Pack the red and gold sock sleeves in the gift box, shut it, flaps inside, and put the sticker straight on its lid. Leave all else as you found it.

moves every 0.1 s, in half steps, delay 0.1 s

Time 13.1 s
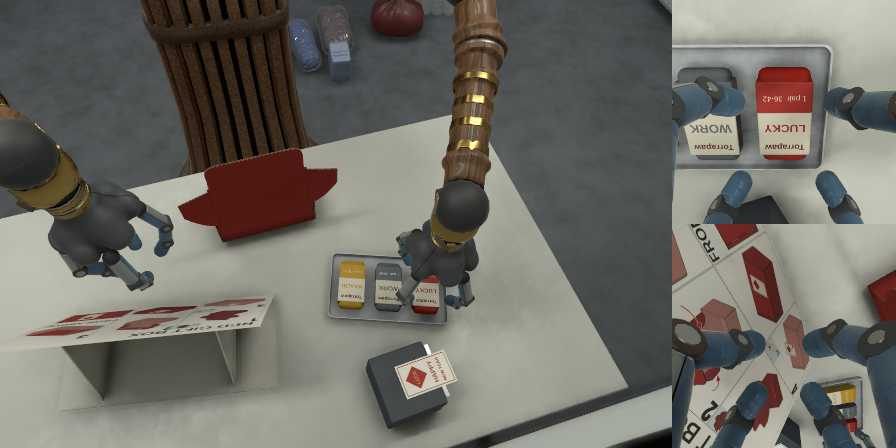C561 R420683338515599500587487547049t500466678i534500679m500534679r466500679e343644413 L549729348500600500576500565092t500556679i556500679m500444679r444500679e560631448

hold
hold
L498504504
L498514504499500497500
L499526502500500496500e489500484
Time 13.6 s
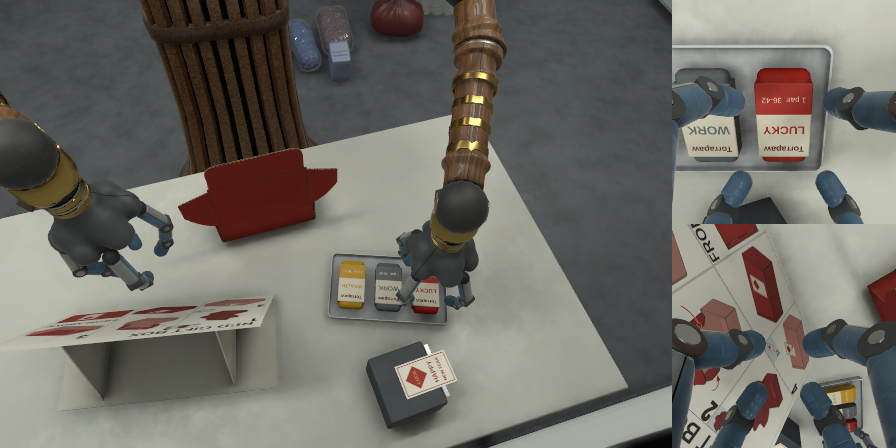C561 R420683338515599500587487547049t500466678i534500679m500534679r466500679e343644413 L549731348500600500576500566092t500556679i556500679m500444679r444500679e560631448

L501532503500500496500e488500484
L501526503e486502487
L499518502
L499514502
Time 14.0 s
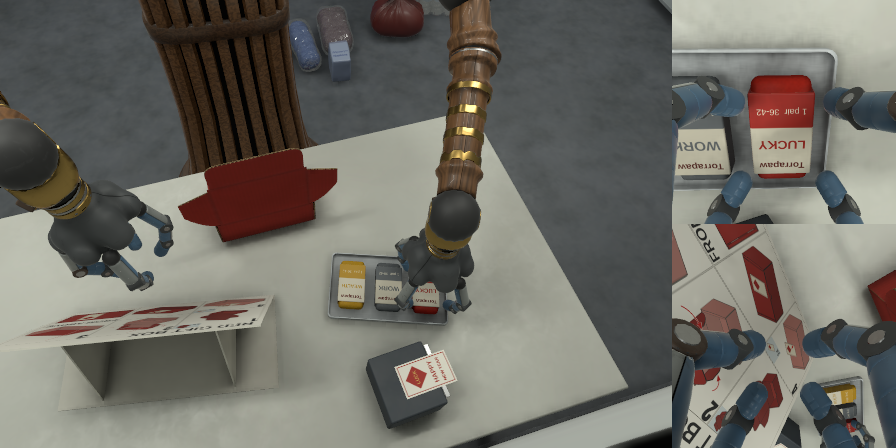C561 R420683338515599500587487547049t500466678i534500679m500534679r466500679e343644413 L550737348503600500576498565092t500556679i556500679m500444679r444500679e558632447

L498512504
L497510503
L497510501
hold
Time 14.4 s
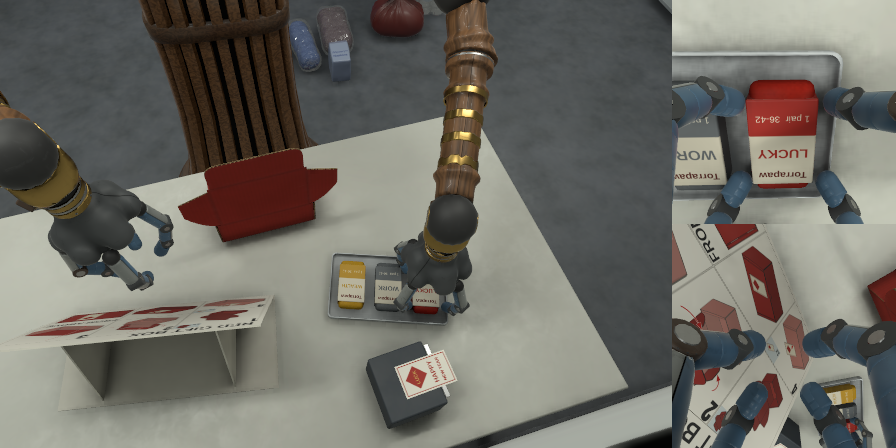C561 R420683338515599500587487547049t500466678i534500679m500534679r466500679e343644413 L549740348503600500576498565092t500556679i556500679m500444679r444500679e556633446

hold
Lt500497500i497500500m500503500r502500500
L500502504500500500500t500492500i492500500m500508500r508500500
Lt500498500i497500500m500503500r502500500
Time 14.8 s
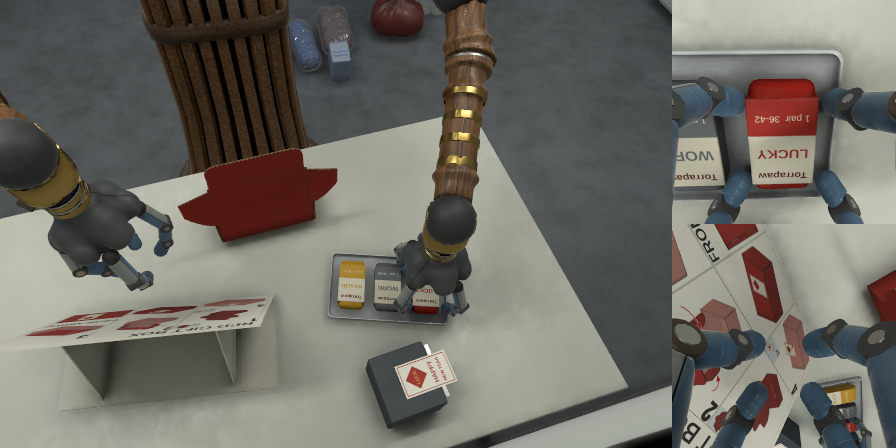C561 R420683338515599500587487547049t500466678i534500679m500534679r466500679e343644413 L549740348503600499576498565089t500554679i554500679m500446679r446500679e556633446

Lt500495499i492500498m500508498r509500498
Lt500491497i486500496m500514496r514499496
L497500503t500489496i485500495m500515495r516499495
L497498503t500490497i488501496m498513496r513498496
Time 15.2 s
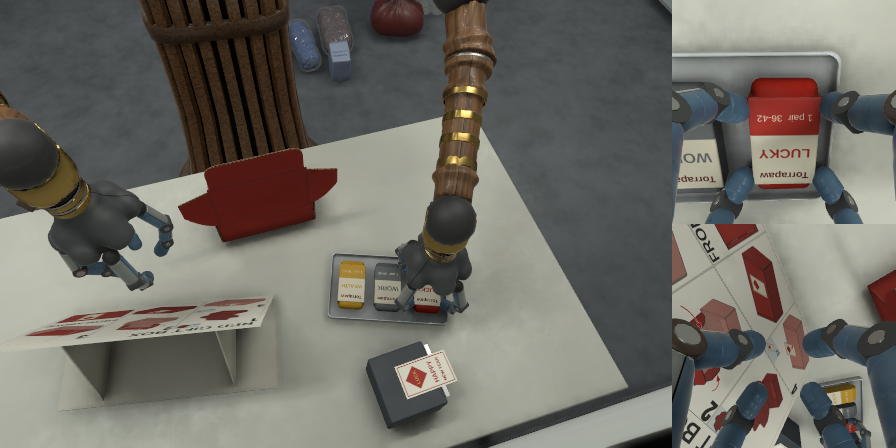C561 R420683338515599500587487547049t500466678i534500679m500534679r466500679e343644413 L550741348504600500576497565079t500551678i548499678m502452678r452502678e556633446

L498484504i489503497
L499468502m497512497
L499462502
L498466504i489504497m496512497r511497497
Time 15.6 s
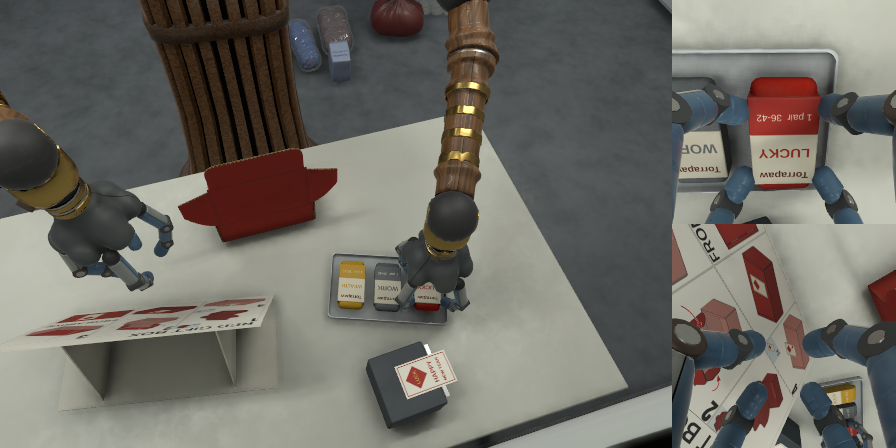C561 R420683338515599500587487547049t500466678i534500679m500534679r466500679e343644413 L549738348503600500576498565078t500550678i548498678m502452678r452502677e557632447

L499480502
hold
hold
L499496502i489505497m496512496r512496497
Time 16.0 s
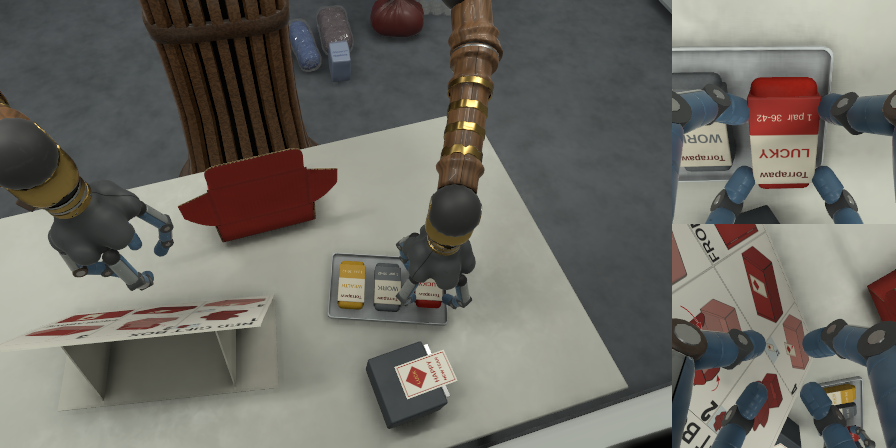C561 R420683338515599500587487547049t500466678i534500679m500534679r466500679e343644413 L549734348503600500576498565078t500550678i548498678m501452678r452502677e559632448

L498494504
L492486508500502500500
L485476513i489506497m495512497
L479464522500504500500e514494513
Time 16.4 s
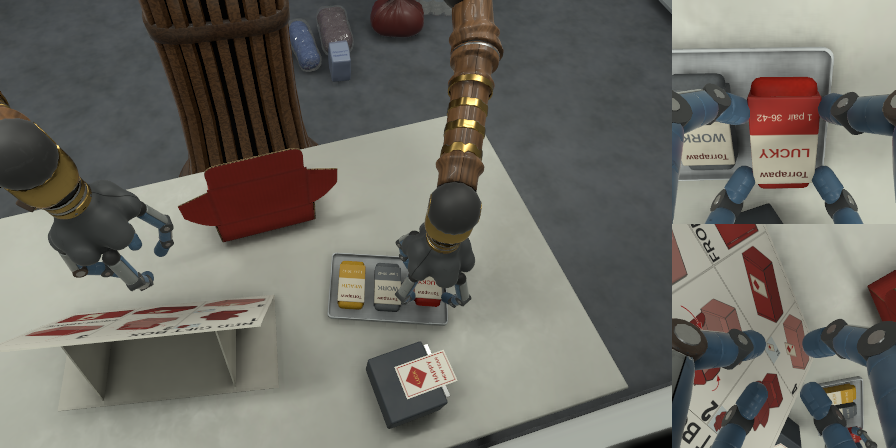C561 R420683338515599500587487547049t500466678i534500679m500534679r466500679e343644413 L549732348503600500576498565078t500550678i548499678m502452678r452502678e559632449

L475456531500508500500e522494521
L473444547500514500500e528496536
L472434564502520501500i489507497m494512496r512495497
L473434576502522501500
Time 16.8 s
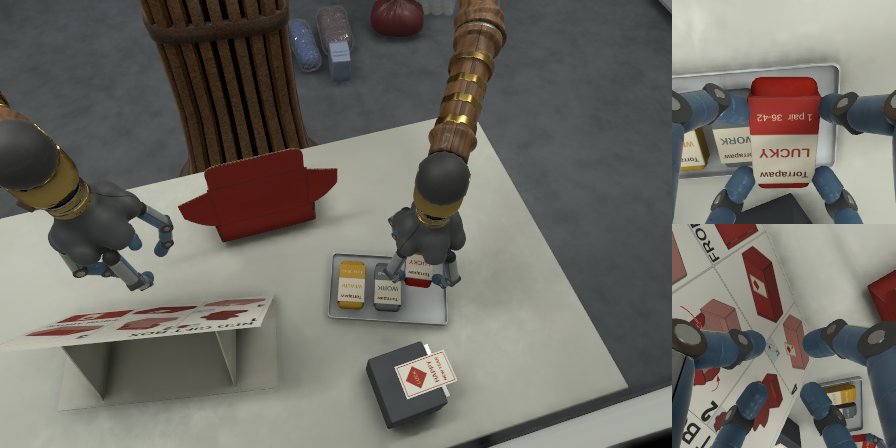C561 R420683338515599500587487547049t500466678i534500679m500534679r466500679e343644413 L543721357503600499581498559078t500550678i548499678m501452678r452502678e564632456

L475442585502522501500
L475448590504524502500
L476452594504524502500e532486560
L471458594504524502500
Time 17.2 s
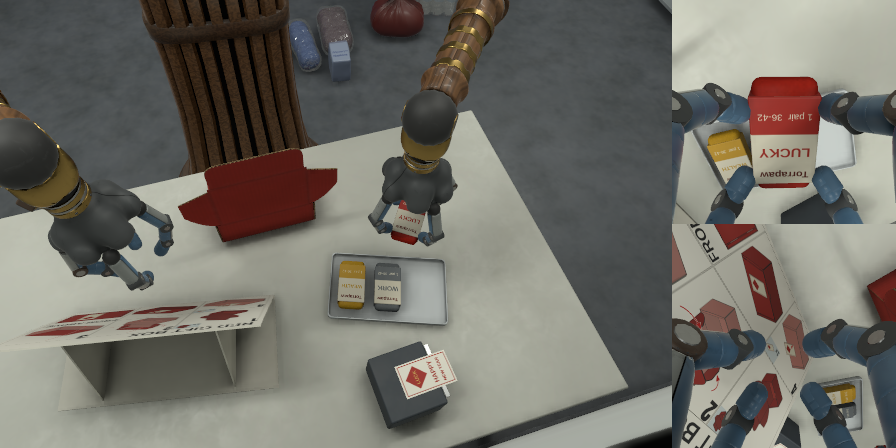C561 R420683338515599500587487547049t500466678i534500679m500534679r466500679e343644413 L538709375503600498590498543078t500550678i548500678m501452678r452502678e571631473

L467462595504526502500
L461462592504526502500i489508497m493511496r512494496
L453464591504526502500
L445468585504526500500
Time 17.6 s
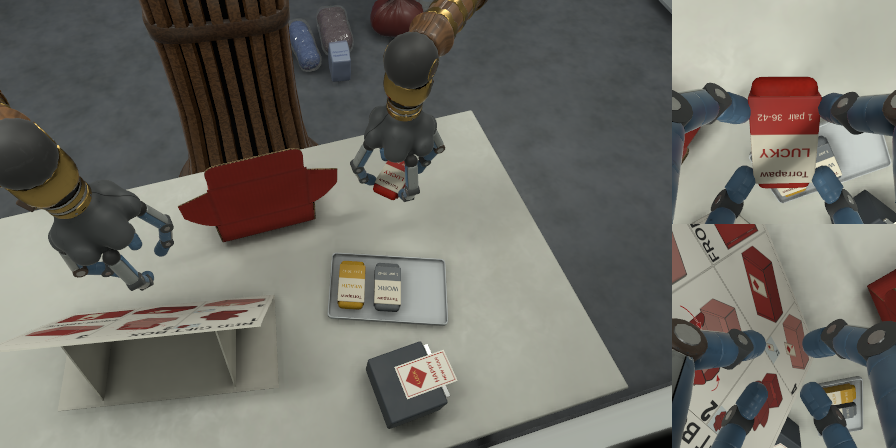C561 R420683338515599500587487547049t500466678i534500679m500534679r466500679e343644413 L530700396502600498597499525078t500550678i548500678m501452678r452502678e577628488

L436470581504528500500
L427474575504528502500
L420478567504526502500
L411484557504526502500
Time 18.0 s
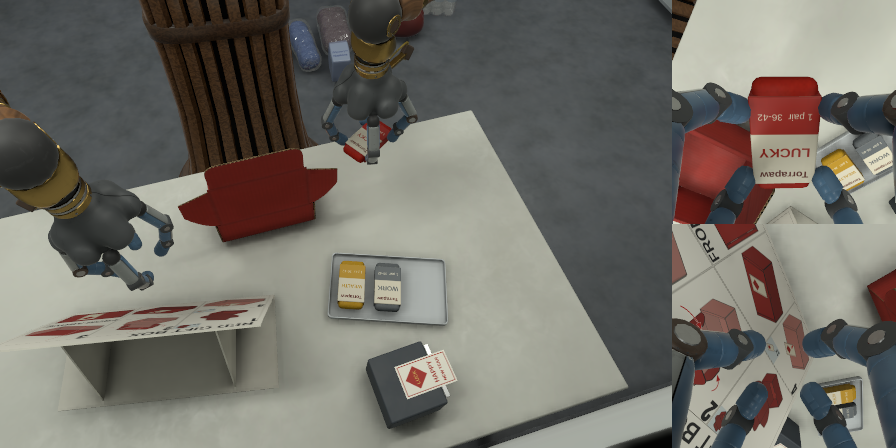C561 R420683338515599500587487547049t500466678i534500679m500534679r466500679e343644413 L516694413502600498600498505078t500550678i548500678m501452678r452502678e580625494

L405490546502528501500i489509496m492511496e484516462
L400498532502526501500e472528446
L396508517502526501500e461536430
L396518502504526502500e450540421
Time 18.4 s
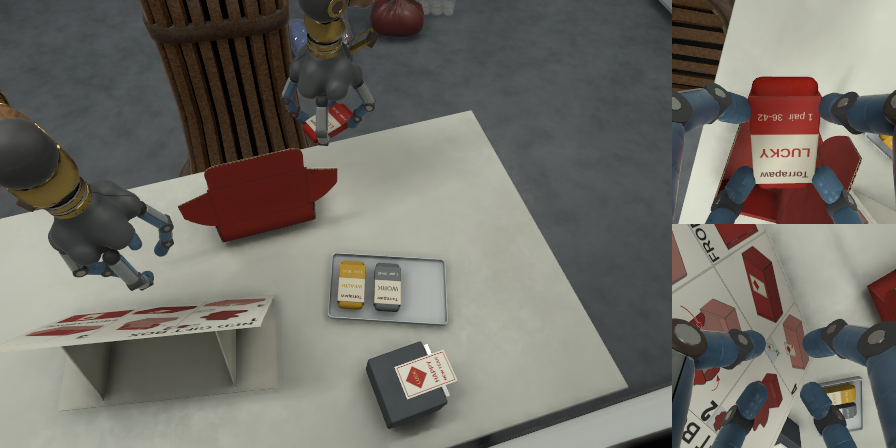C561 R420683338515599500587487547049t500466678i534500679m500534679r466500679e343644413 L495693421501600499599499485078t500550678i548500678m501452678r452502678e577628487

L399524486501524503500e442538419
L404532475501522503500e436536421
L408540470499522502500i490509497m491511497r512493496e433534429
L417548465499522502500e435528438
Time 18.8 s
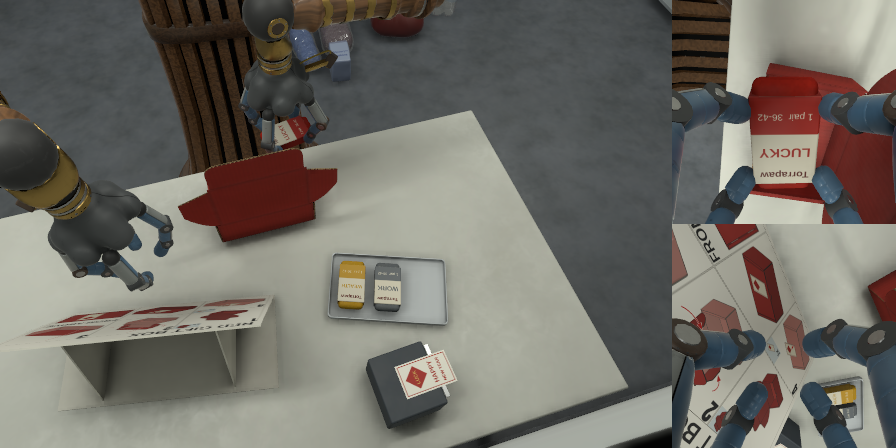C561 R420683338515599500587487547049t500466678i534500679m500534679r466500679e343644413 L473699417500600501594500467078t500550678i548500678m501452678r452502678e565637469

L429554464499522502500e440522447
L448554470497518501500
L465552480497512501500
L484540486497506503500
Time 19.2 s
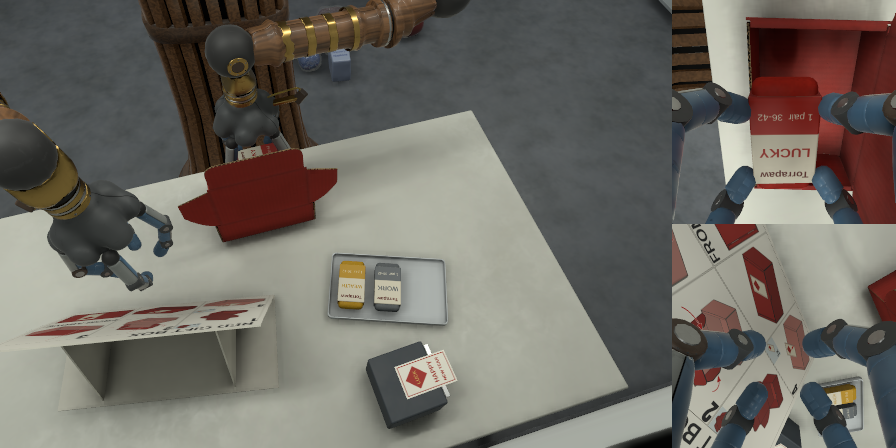C561 R420683338515599500587487547049t500466678i534500679m500534679r466500679e343643413 L459711410501600501588500453078t500550678i548500678m501452678r452501678e552642457

L495524496
L500510500
hold
L502500501
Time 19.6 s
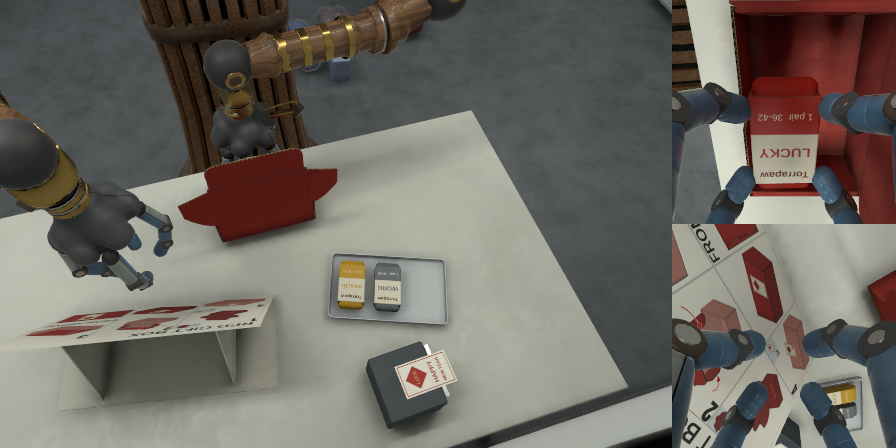C561 R420683338515599500587487547049t500466678i534500679m500534679r466500679e343644413 L457716409500600500588500452078t500550678i548500678m501452678r452501678e549643456

hold
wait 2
L502498501
L504498502
hold
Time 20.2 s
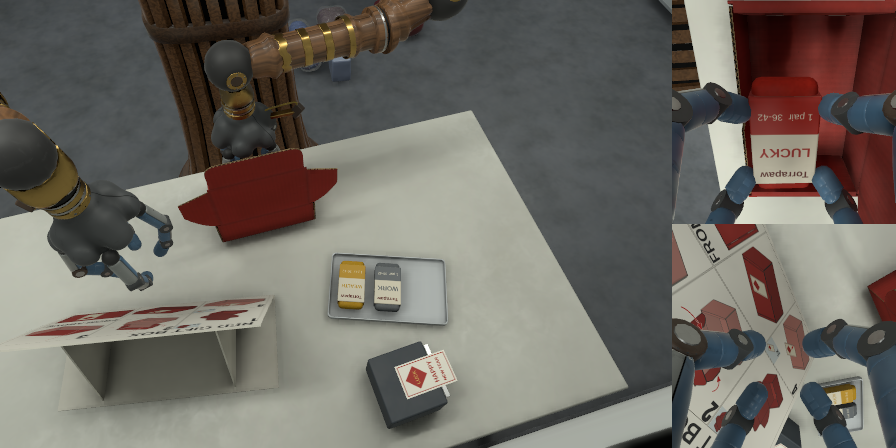C561 R420683338515599500587487547049t500466678i534500679m500534679r466500679e343644413 L457717408500600500588500452078t500550678i548500678m501452678r452501678e550643456

hold
hold
L500508500
L502520496
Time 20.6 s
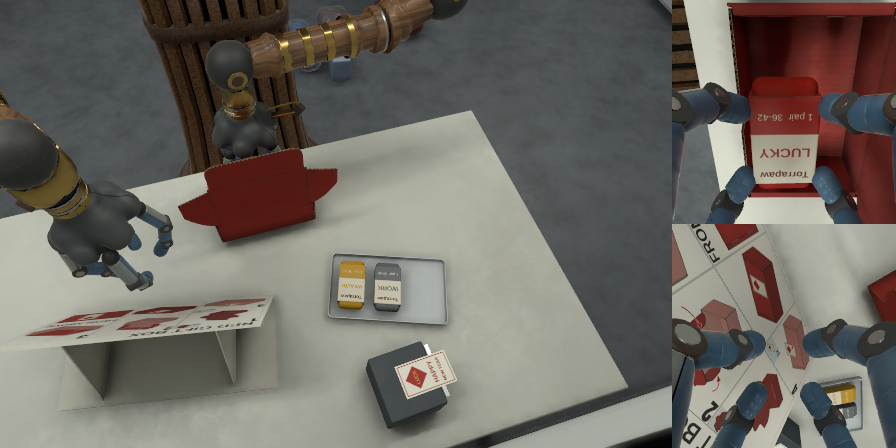C561 R420683338515599500587487547049t500466678i534500679m500534679r466500679e343644413 L457716408500600500588500452078t500550678i548500678m501452678r452501678e550643456

L502536490
L502550486
L505558483
L506556481e485512500
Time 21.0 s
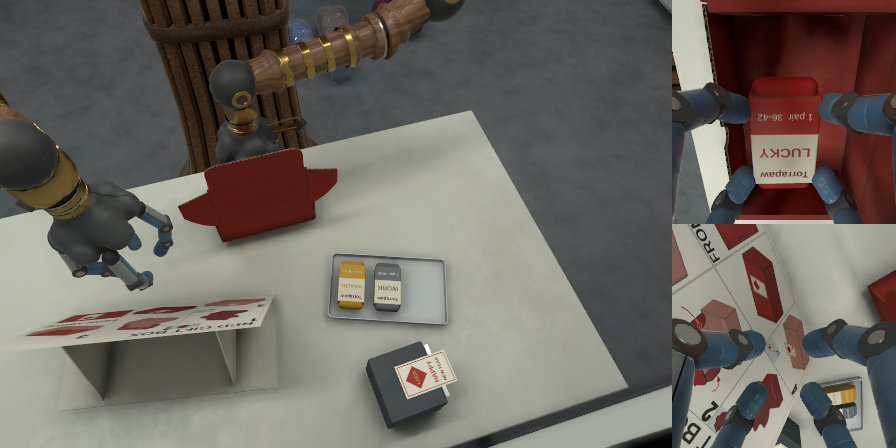C561 R420683338515599500587487547049t500466678i534500679m500534679r466500679e343644413 L458724406500600500588500452078t500550678i548500678m501452678r452501678e549644456

L506546487m490511497r513492496e486510502
L502534496e490506502
L500524500e491504500
L499518502e493506501
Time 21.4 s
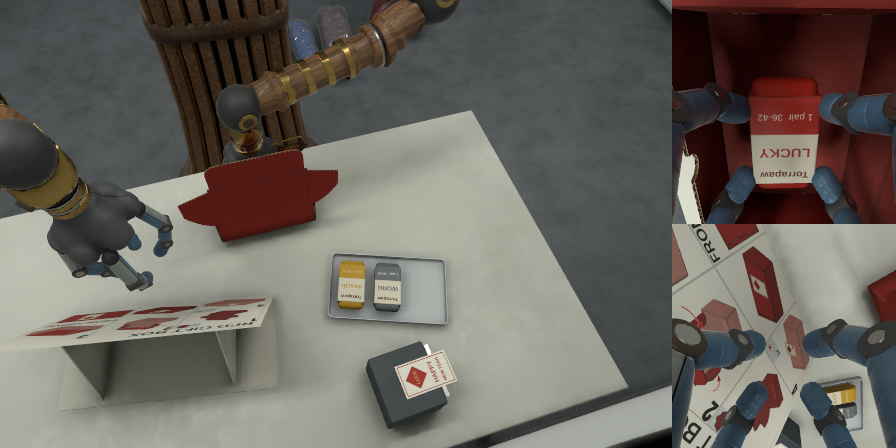C561 R420683338515599500587487547049t500466678i534500679m500534679r466500679e343644413 L459736403500600500588500452079t500550678i548500678m501452678r452501678e546645457

L501510503
hold
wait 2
Lt500495499i495504499m496506498r506496498
L499496502t500499500i499500500m500501500r501500500
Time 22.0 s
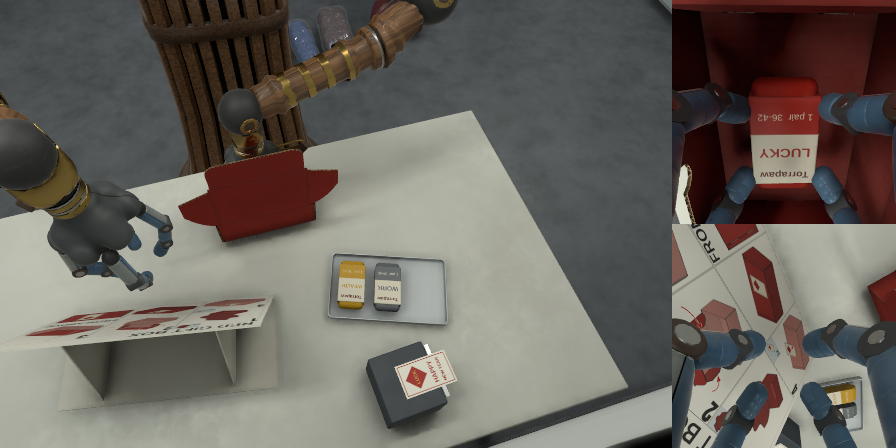C561 R420683338515599500587487547049t500466678i534500679m500534679r466500679e343644413 L459738403500600500588500452079t500550678i548500678m501452678r452501678e545646457

Lt500501500i501500500m500499500r499500500
L501494503t500502500i502501500m499498500r498499500
L501488503t500502500i502501500m499498500r498499500
L499482502t500503500i503501500m499497500r497499500
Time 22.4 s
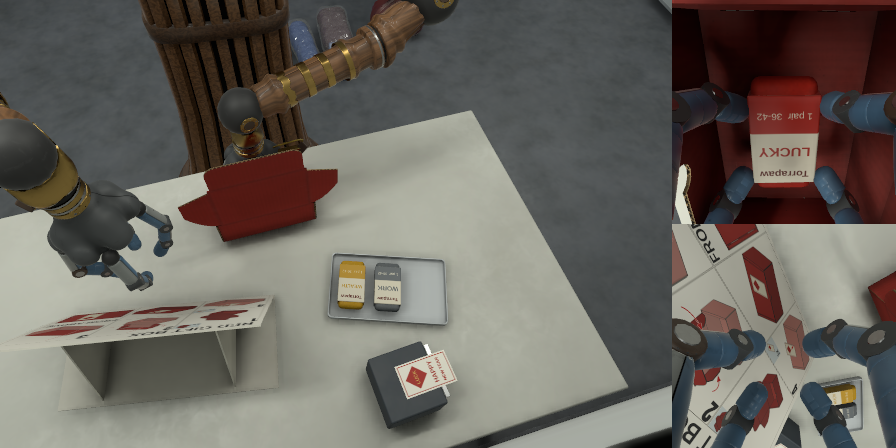C561 R420683338515599500587487547049t500466678i534500679m500534679r466500679e343644413 L459737403500600500588500452083t500552678i550499678m502450678r450502678e546646457

L498472504
L499460508
L497446516i502500500
L495434526i503500500m499497500r498499500
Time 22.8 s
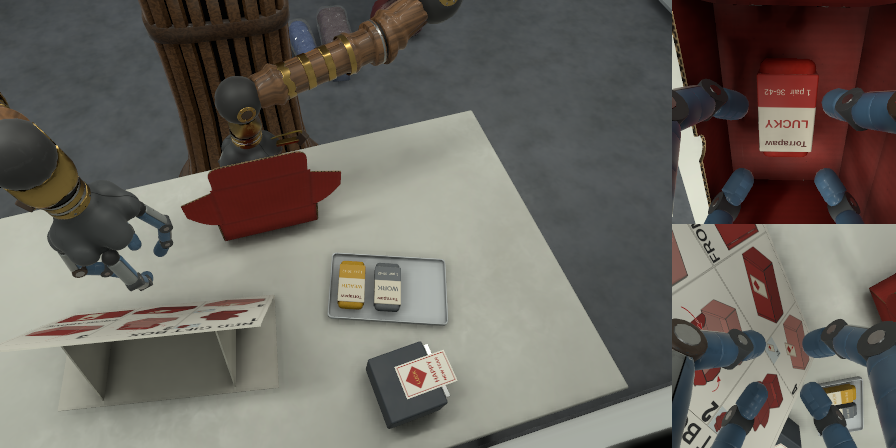C561 R420683338515599500587487547049t500466678i534500679m500534679r466500679e343644413 L458730404499600500588500452088t500555678i552500678m501448678r448502678e547645457

L497420531501496498500r497499500
L502408534501490498500e511496509
L518408539501484498500e520496524
L535416544502480501500r499499501e532492532
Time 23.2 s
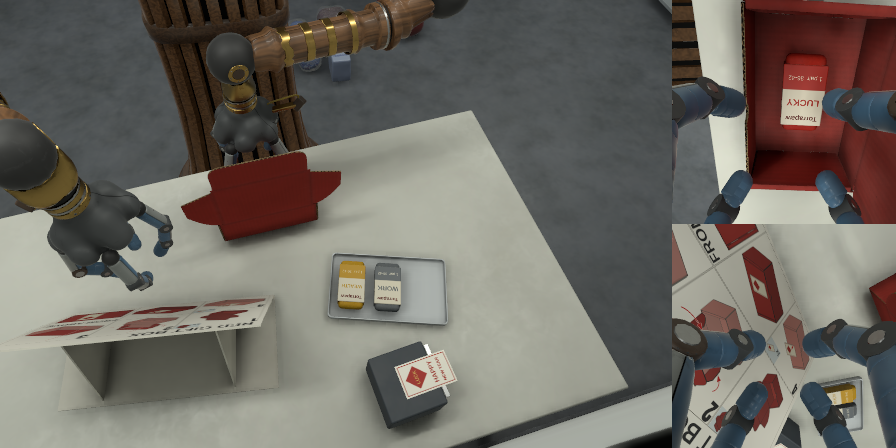C561 R420683338515599500587487547049t500466678i534500679m500534679r466500679e343644413 L459712411500600499590500456090t500555678i555500678m500445678r445501678e551643458

L555426544503478499500t500501501e543486541
L570434540503478499500e551480549
L581444534503476499500m500499500e556474556
L590454525503476499500e556470562
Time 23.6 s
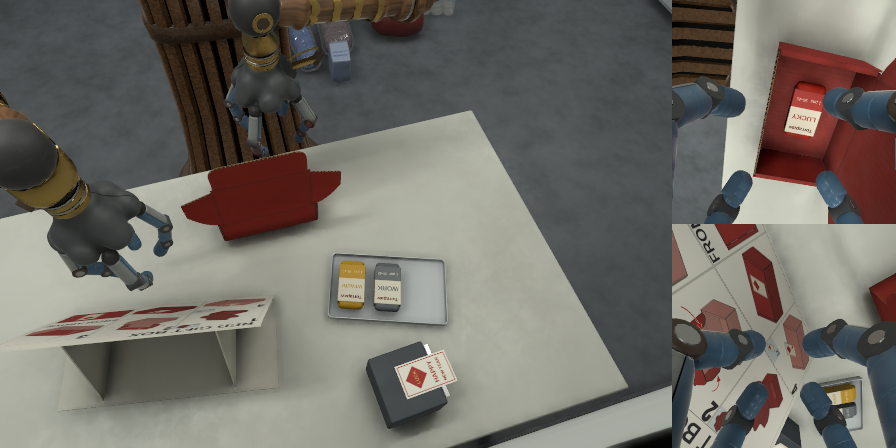C561 R420683338515599500587487547049t500466678i534500679m500534679r466500679e343644413 L471696419499600499596500472092t500556679i555500678m500445678r444500679e561640468

L595462512503476499500e552468565
L599470498501474498500e551462558
L598482482501474498500e559442530
L592490464503474499500e548446515
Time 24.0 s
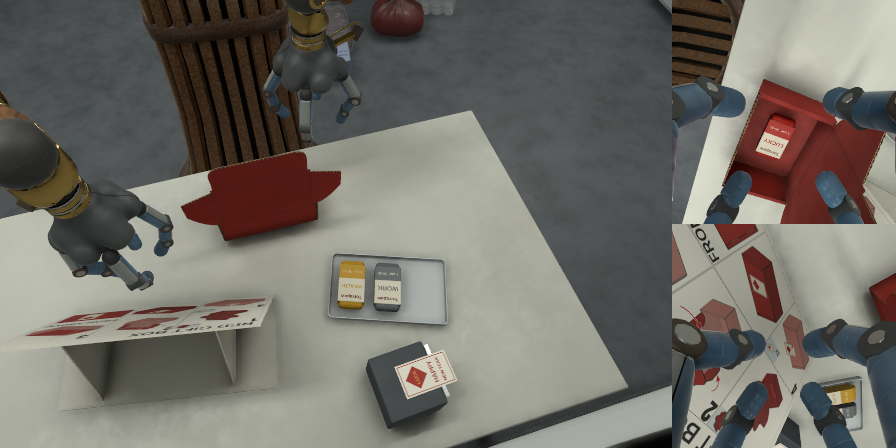C561 R420683338515599500587487547049t500466678i534500679m500534679r466500679e343644413 L493688420500600499600500491092t500556679i555500678m500444678r444500679e573632483

L583498445503474499500
L574506432500474500500
L559514421500474500500
L543518414498474499500
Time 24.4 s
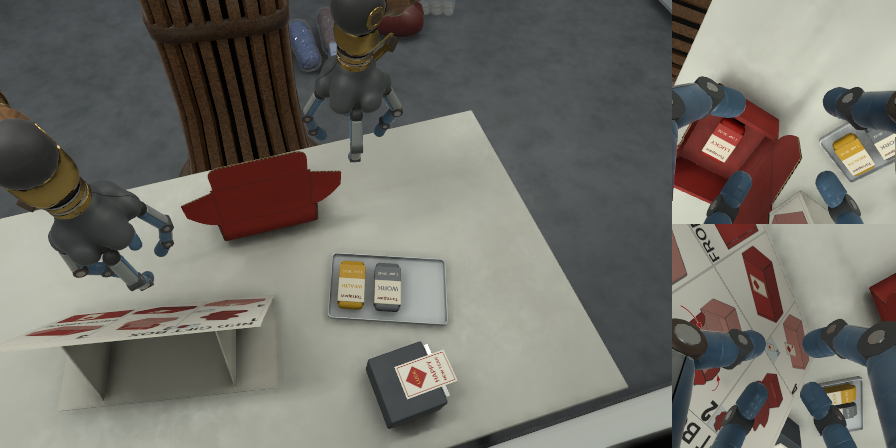C561 R420683338515599500587487547049t500466678i534500679m500534679r466500679e343643413 L509688409499600500600501509092t500556679i555500678m500444678r444500679e580624485

L525524408499474497500
L512526405499474497500
L499530403496476498500
L492534405496476498500
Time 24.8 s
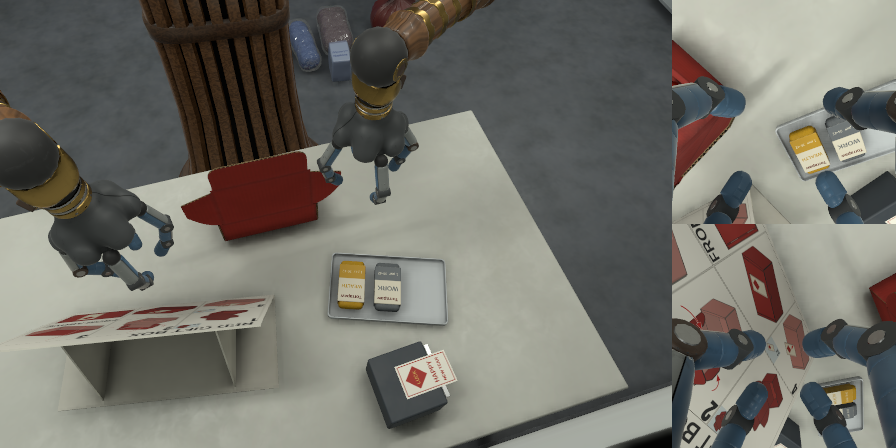C561 R420683338515599500587487547049t500466678i534500679m500534679r466500679e343643413 L516694386499600501595500531092t500556679i555500678m500444678r444500679e575628474

L486540408496476498500
L482546411496476498500
L479554419496476498500
L477564424496476498500
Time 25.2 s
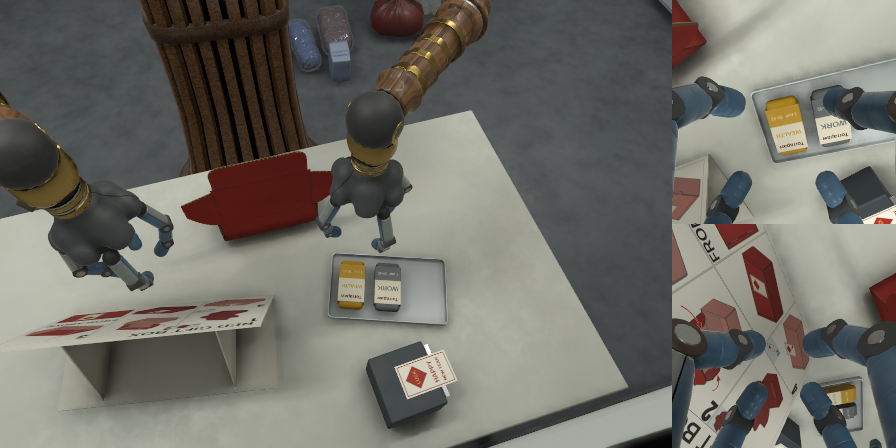C561 R420683338515599500587487547049t500466678i534500679m500534679r466500679e343644413 L514704365499600502588500548092t500556679i555500678m500444678r444500679e565631458

L480574436496478498500e440526454
L482578452496482498500e443528466
L486570472495486498500e457520479
L492556488495490498500
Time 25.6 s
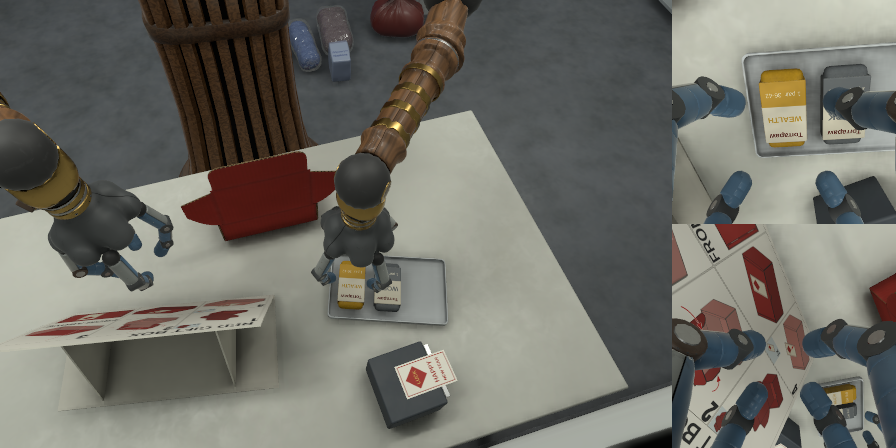C561 R420684338515599500587487547049t500466678i534500679m500534679r466500679e343644413 L510720352499600502579499561092t500556679i555500678m500444678r444500679e553636447

L495544496496494498500
L496534500498496499500
L497518501
hold
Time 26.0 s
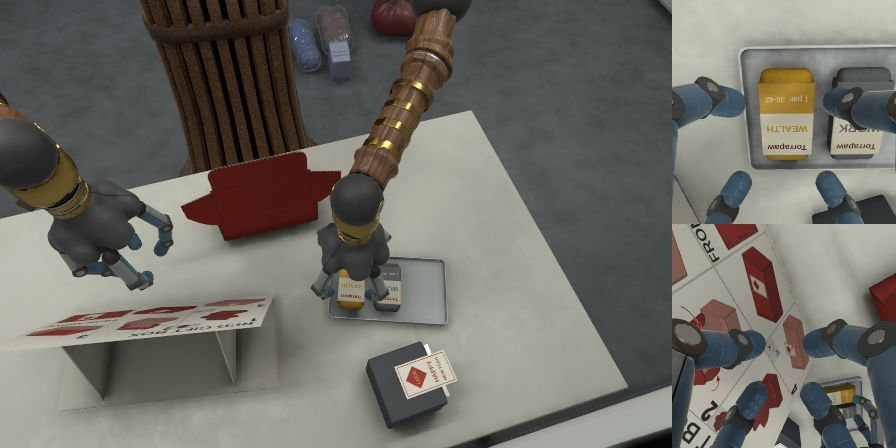C561 R420683338515599500587487547049t500466678i534500679m500534679r466500679e343644413 L509729351500600501576499565092t500556679i555500678m500444678r444500679e548638446

hold
hold
L499498502
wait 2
L497498501
hold
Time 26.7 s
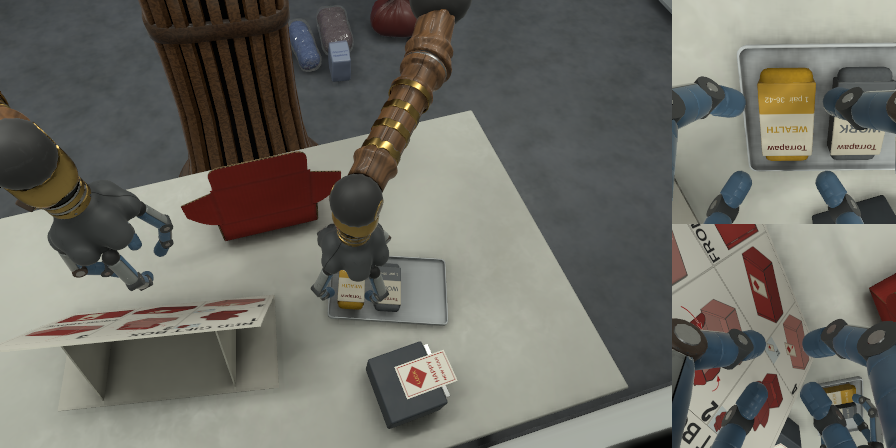C561 R420683338515599500587487547049t500466678i534500679m500534679r466500679e343644413 L509730351500600500576500565092t500556679i555500678m500444678r444500679e548639446

hold
hold
L501504503499498502500
L501514503
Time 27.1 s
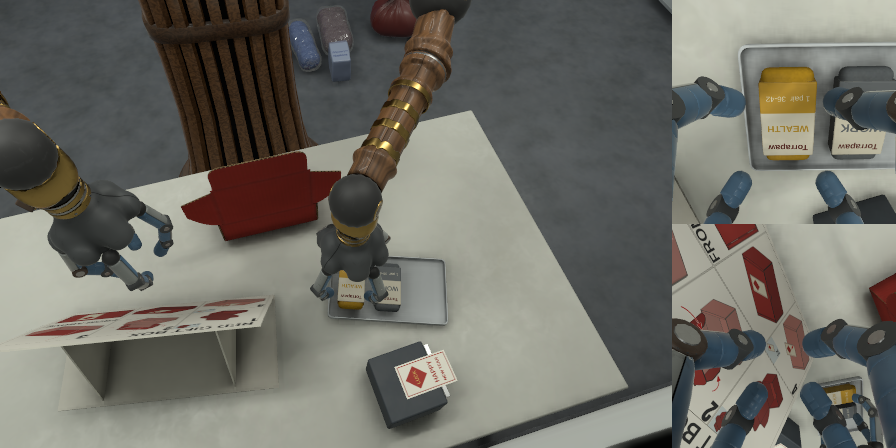C561 R420683338515599500587487547049t500466678i534500679m500534679r466500679e343644413 L509730351500600500576500565092t500556679i555500678m500444678r444500679e548639446

L500526504500500504500
L500532504500500504500
L501528503
L499520502
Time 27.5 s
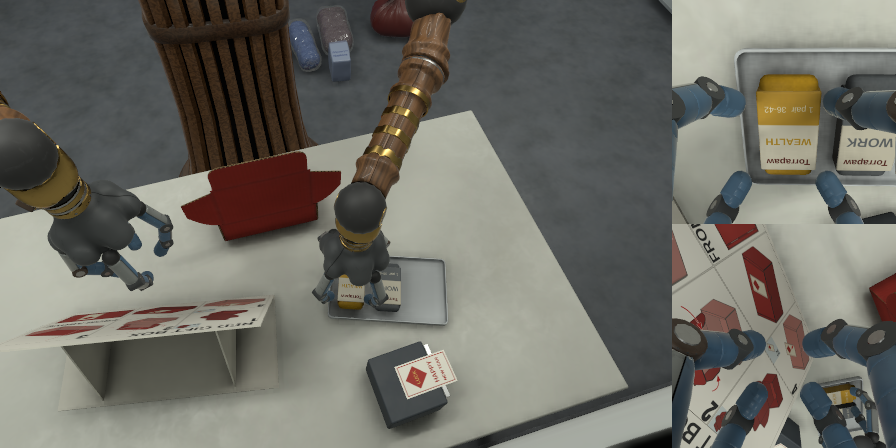C561 R420683338515599500587487547049t500466678i534500679m500534679r466500679e343644413 L509736351497600501576502565092t500556679i555500678m500444678r444500679e546640446

L499514502
L499512502
L499510502
L499510502
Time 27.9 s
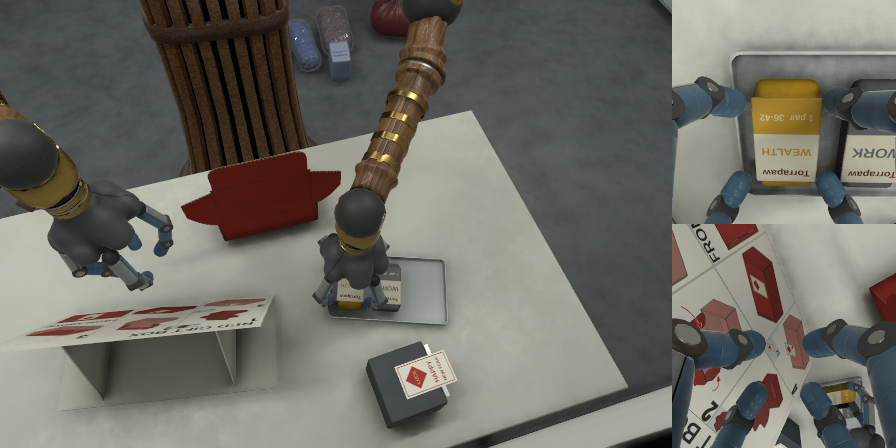C561 R420683338515599500587487547049t500466678i534500679m500534679r466500679e343644413 L509740351497600500576502565092t500556679i555500678m500444678r444500679e544641446

hold
Li501500501
L501502503500500500500
Lm499500501
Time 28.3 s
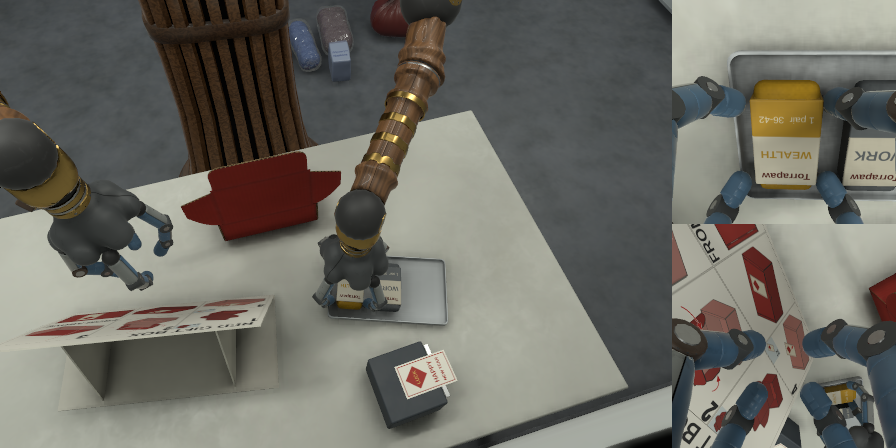C561 R420683338515599500587487547049t500466678i534500679m500534679r466500679e343644413 L509740351497600500576502565092t500556679i555500678m500444678r444500679e544641446

Lt500496500i498500501m499502501r503500500
L498502504t500494500i492500501m499507501r509500500
Lt500494500i495500500m499510500r505500500
Lt500494500i494500500m500506500r506500500
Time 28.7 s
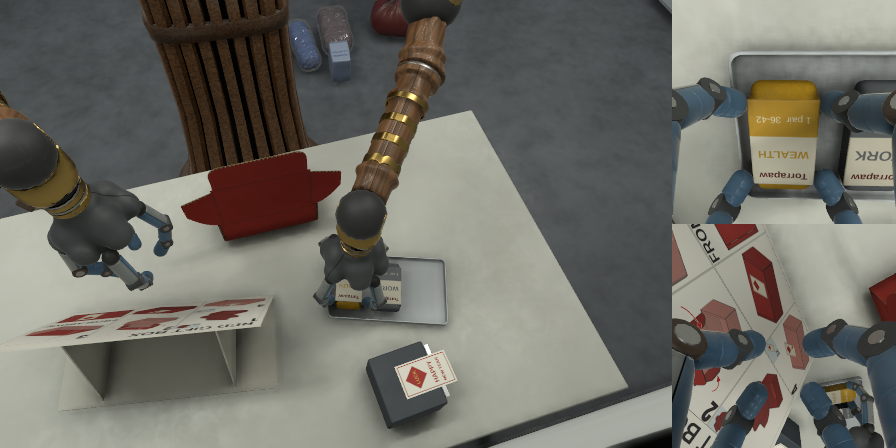C561 R420683338515599500587487547049t500466678i534500679m500534679r466500679e343644413 L509740351496600500576503565085t500552679i553500679m500447679r449500679e544641446

Lt500496499i495500499m500504499r505500499
Lt500493497i488500497m500510497r511500497
Lt500489496i482500495m500517495r517500495
Lt500489496i482501494r516499494
L499498502i485503495m497514496r514497495
